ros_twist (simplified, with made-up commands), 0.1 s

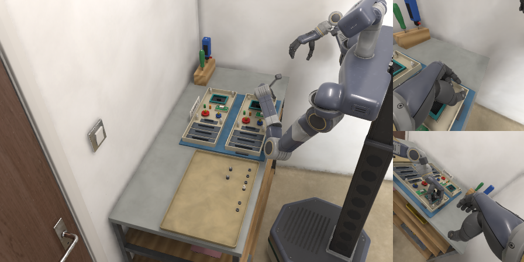R 353 -387 232, 11 22 -97, 84 50 21, 66, tips 14 6 125, 21 87 126, 4 87 125, -12 88 122, -28 89 109. L 430 -235 66, -33 -57 -75, -85 53 -3, 10, tips 15 -29 124, 15 -65 126, 7 -43 70, -10 -39 64, -22 -40 57. Base. Camera -84 1281 1228, 41 -63 -66, -86 -51 -5

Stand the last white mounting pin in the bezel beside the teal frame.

right_twist: {linear: {x: 0.000, y: 0.000, z: 0.000}, angular: {x: 0.00, y: 0.00, z: 0.00}}
right_gripper: {position: 0.066}
right_thumb: {thumb_x: 0.000, thumb_y: 0.000, thumb_z: 0.000}
right_index: {index_x: 0.000, index_y: 0.000, index_z: 0.000}
right_middle: {middle_x: 0.000, middle_y: 0.000, middle_z: 0.000}
right_ring: {ring_x: 0.000, ring_y: 0.000, ring_z: 0.000}
right_little: {little_x: 0.000, little_y: 0.000, little_z: 0.000}
left_twist: {linear: {x: 0.003, y: -0.003, z: 0.013}, angular: {x: 0.60, y: -0.33, z: -0.04}}
left_gripper: {position: 0.010}
left_thumb: {thumb_x: 0.000, thumb_y: 0.000, thumb_z: 0.000}
left_index: {index_x: 0.000, index_y: 0.000, index_z: 0.000}
left_middle: {middle_x: 0.000, middle_y: 0.001, middle_z: 0.011}
left_ring: {ring_x: 0.000, ring_y: 0.000, ring_z: 0.000}
left_little: {little_x: 0.000, little_y: 0.000, little_z: 0.000}
cmd_vel: {linear: {x: 0.000, y: 0.000}, angular: {z: 0.00}}
